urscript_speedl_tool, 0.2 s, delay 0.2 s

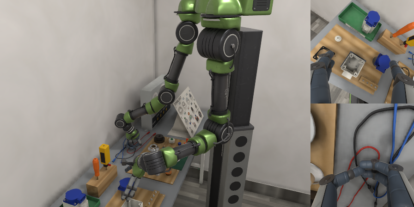R -164 907 1411, -2 99 11, -100 -3 2, 0, tips 0 -3 127, 12 4 129, -12 4 129. L -134 711 838, -53 84 13, -7 -19 98, 126, tips 0 75 145, 12 -74 147, -12 -74 147. Base. Camera 921, -1 38 93, 100 2 0

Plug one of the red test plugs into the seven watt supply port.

speedl(in_tool([-0.215, -0.141, -0.014, 0.00, 0.00, 0.00]), a=5) # right
rq_move(199) # right
set_thumb([0.000, -0.007, 0.000]) # right
set_index([0.000, 0.000, 0.000]) # right
set_middle([0.000, 0.000, 0.000]) # right
speedl(in_tool([-0.001, 0.000, -0.002, 0.00, 0.00, 0.00]), a=5) # left
rq_move(0) # left
set_thumb([0.000, 0.000, 0.000]) # left
set_index([0.000, 0.000, 0.000]) # left
set_middle([0.000, 0.000, 0.000]) # left
set_base([0.000, 0.000, 0.00])
